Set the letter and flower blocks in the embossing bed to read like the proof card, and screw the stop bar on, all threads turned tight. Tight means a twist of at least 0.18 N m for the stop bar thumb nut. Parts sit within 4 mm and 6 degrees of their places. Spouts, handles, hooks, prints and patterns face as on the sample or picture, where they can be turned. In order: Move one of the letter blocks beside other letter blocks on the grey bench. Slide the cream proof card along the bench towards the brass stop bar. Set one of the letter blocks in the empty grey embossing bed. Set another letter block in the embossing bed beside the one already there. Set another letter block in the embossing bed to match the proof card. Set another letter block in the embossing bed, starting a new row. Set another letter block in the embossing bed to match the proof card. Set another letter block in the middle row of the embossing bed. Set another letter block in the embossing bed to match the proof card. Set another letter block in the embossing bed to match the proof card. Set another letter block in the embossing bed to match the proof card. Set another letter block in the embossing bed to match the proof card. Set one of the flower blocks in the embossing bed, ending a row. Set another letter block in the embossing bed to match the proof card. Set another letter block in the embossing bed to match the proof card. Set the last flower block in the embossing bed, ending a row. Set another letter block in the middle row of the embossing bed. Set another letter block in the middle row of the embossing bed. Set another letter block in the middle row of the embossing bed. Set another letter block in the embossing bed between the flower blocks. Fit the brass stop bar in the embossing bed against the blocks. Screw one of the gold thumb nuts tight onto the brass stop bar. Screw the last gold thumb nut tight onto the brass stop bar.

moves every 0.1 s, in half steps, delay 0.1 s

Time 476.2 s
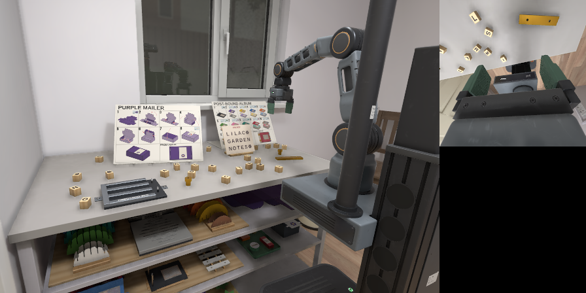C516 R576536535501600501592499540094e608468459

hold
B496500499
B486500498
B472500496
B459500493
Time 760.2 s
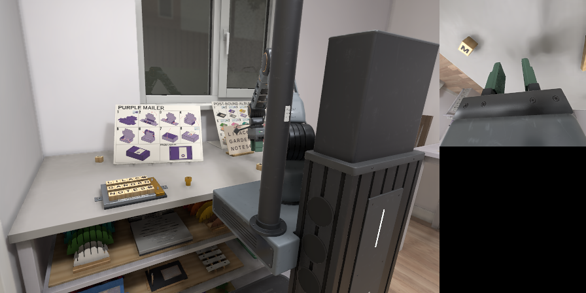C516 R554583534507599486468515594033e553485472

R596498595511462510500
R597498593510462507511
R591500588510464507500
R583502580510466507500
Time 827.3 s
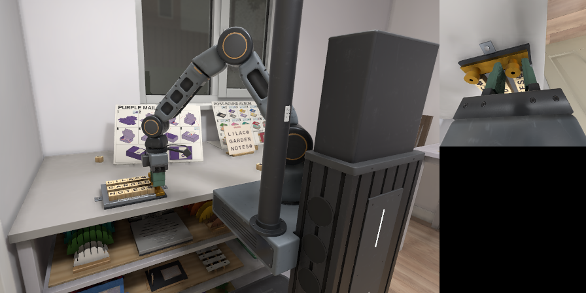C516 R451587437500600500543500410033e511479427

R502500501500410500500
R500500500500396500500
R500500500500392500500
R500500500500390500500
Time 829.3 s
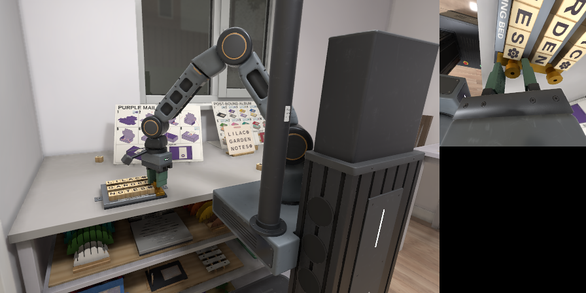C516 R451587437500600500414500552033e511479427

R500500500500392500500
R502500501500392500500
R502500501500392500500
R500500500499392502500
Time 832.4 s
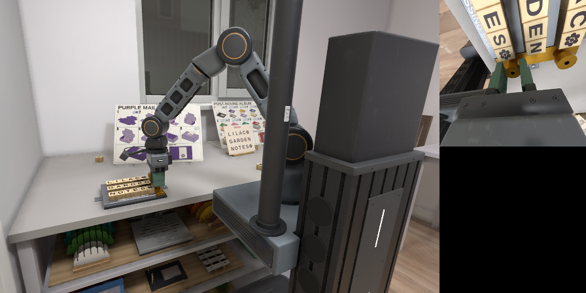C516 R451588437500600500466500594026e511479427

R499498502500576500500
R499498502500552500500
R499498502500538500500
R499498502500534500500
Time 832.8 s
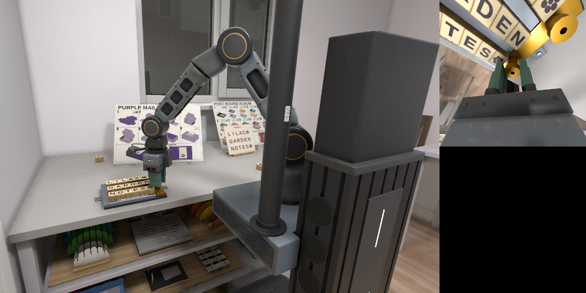C516 R451588437500600500521500598026e511479427

R499498502500534500500
R499498502500538500500
R499498502500562500500
R499498502500588500500
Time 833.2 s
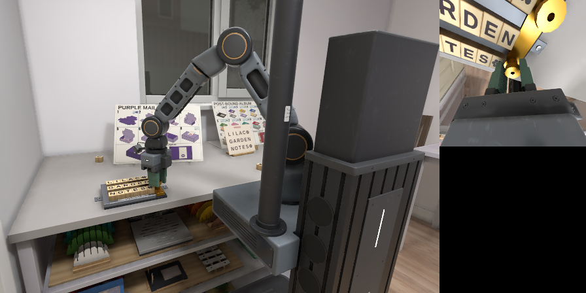C516 R451588437500600500546500589026e511479427

R499498502500600500500
R499498502500602500500
R499498502501604498500
R499498502501604498500
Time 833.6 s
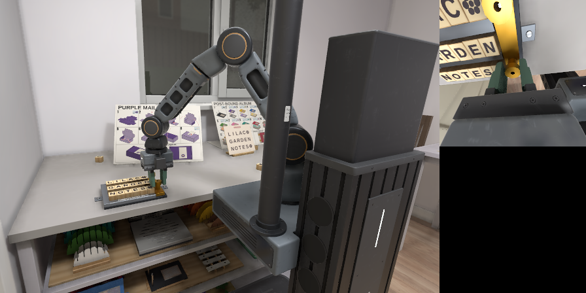C516 R451588437500600500591500541026e511479427

R499498502500604500500
R499498502500604500500
R499498502501604498500
R499498502501598498500
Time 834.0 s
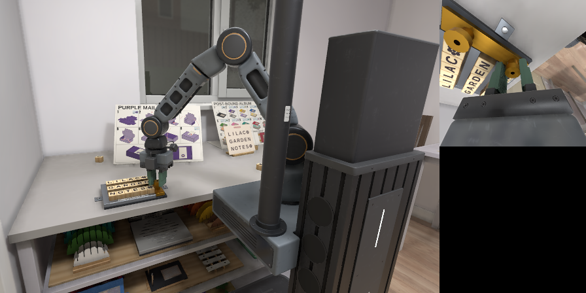C516 R451588437500600500595500467026e511479427

R499498502500576500500
R499498502500552500500
R499498502500538500500
R501498503500534500500
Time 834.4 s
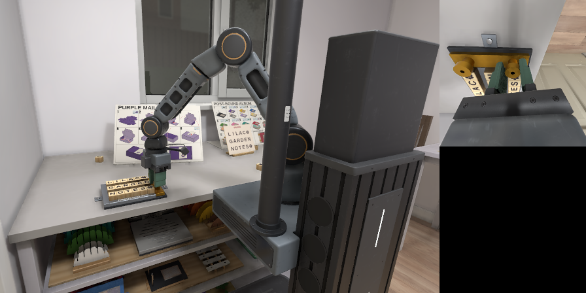C516 R451588437500600500563500422026e511479427

R501498503500532500500
R501498503501530498510
R499498502501520498508
R500498500500508500500
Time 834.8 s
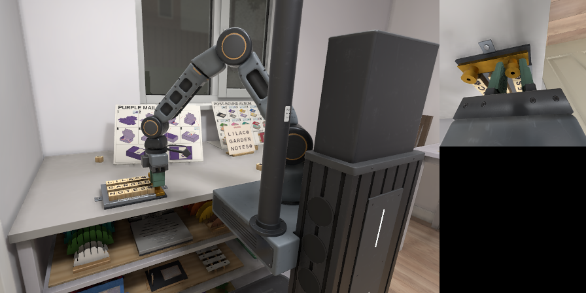C516 R451588437501600500542500409026e511479427

hold
R502500501
hold
hold
hold
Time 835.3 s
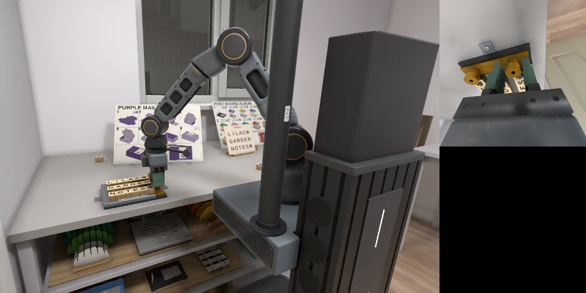C516 R451587437500600500539500408034e511479427

R502500501500484500500
R502500501500464500500
R500500500500434500500
R500500500500408500500
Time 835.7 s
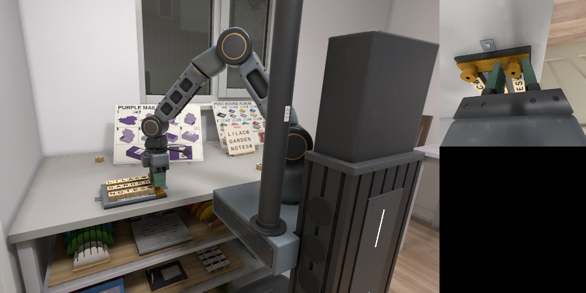C516 R451588437501600500555500416034e511479427

R500500500500396500500
R500500500499392502500
R500500500499392502500
R500500500500392500500
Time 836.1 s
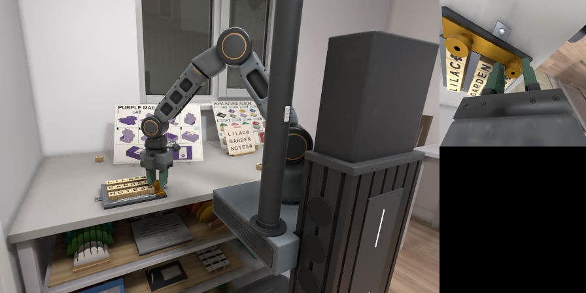C516 R451588437500600500594500467034e511479427

R500500500500392500500
R500500500500390500500
R502500501500392500500
R500500500500392500500
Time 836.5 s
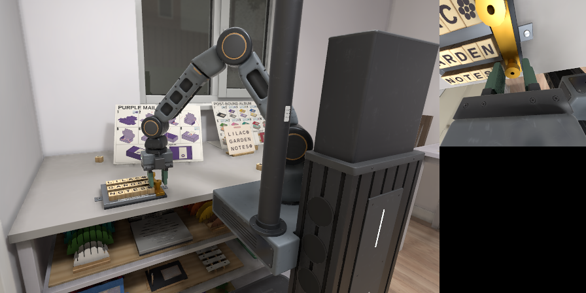C516 R451588437500600501586500552034e511479427

R500500500498392499500
R500500500498390499500
R500500500499392502500
R500500500499392502500
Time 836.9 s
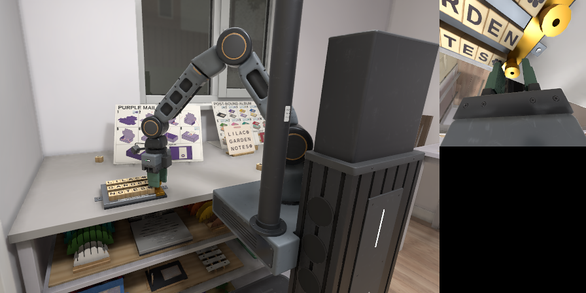C516 R451588437500600500524500597034e511479427

R500498500500392500500
R500498500500390500500
R500500500500390500500
R500500500500390500500
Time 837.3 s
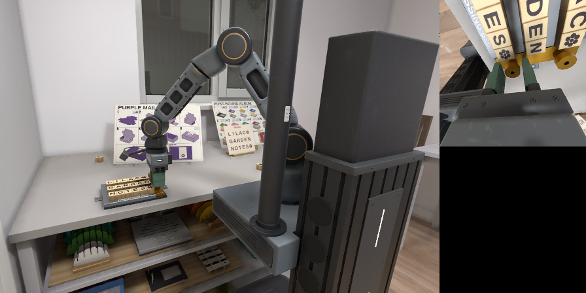C516 R451587437500600500448500586034e511479427

R500500500500392500500
R500500500500392500500
R502500501500392500500
R500500500500392500500
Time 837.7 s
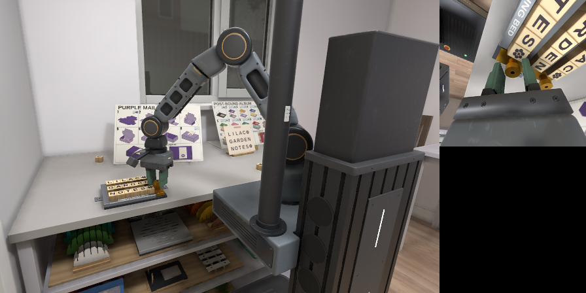C516 R451588437500600500406500534034e511479427

R500500500497392501500
R500500500497392501500
R502500501500392500500
R500500500500400500500
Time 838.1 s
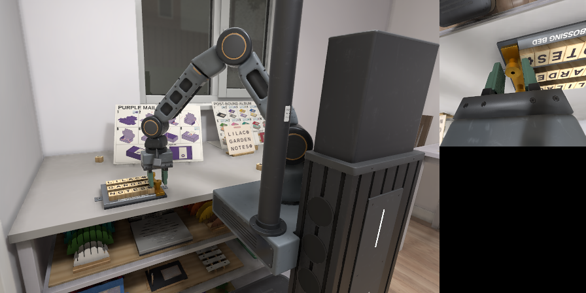C516 R451588437500600500410500457034e511479427

R500500500500436500500
R500500500500476500500
hold
R500500500500500500487
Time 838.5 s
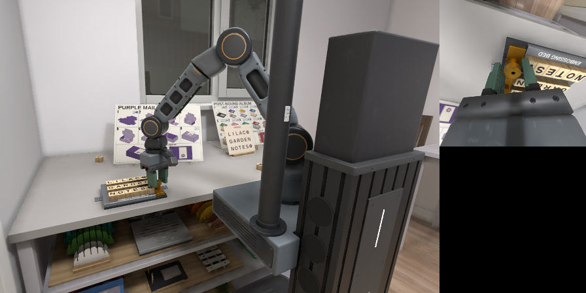C516 R451588437501600500440501420034e511479427

hold
hold
hold
hold
hold
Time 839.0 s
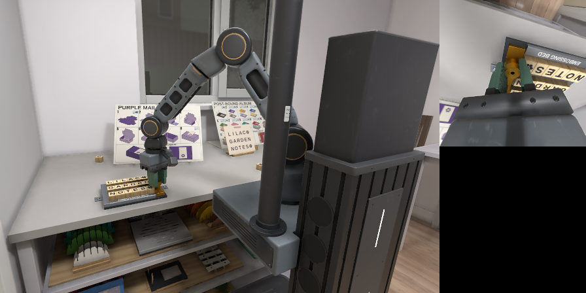C516 R451588437501600500440501420025e511479427

R502500501500500500496
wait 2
R502500501500542500500
R502500501500584500500
R502500501500604500500
R502500501501604498500
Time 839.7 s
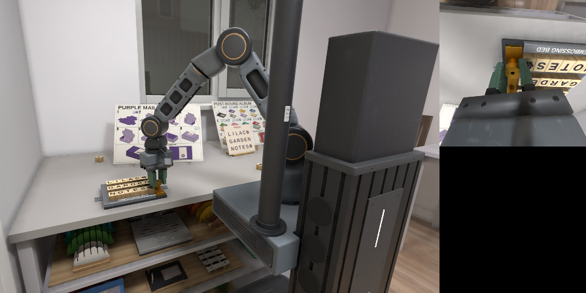C516 R451588437501600500426500433025e511479427

R502498501501604498500
R502498501503606499500
R502498501503604499500
R502498501501602498500
